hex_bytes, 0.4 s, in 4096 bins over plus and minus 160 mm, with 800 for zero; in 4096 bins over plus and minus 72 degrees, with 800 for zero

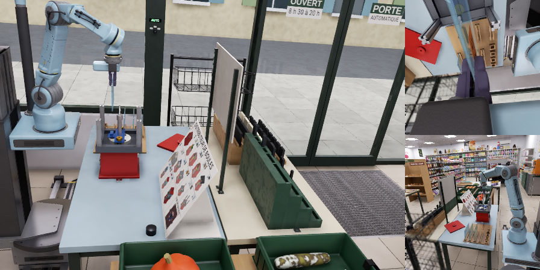R -335 456 1439, 0 100 0, -98 0 -18, 3. Base. Camera 1625, 4 42 91, 100 -9 0

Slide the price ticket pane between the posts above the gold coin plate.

B599EC71681A801811FFF800800800
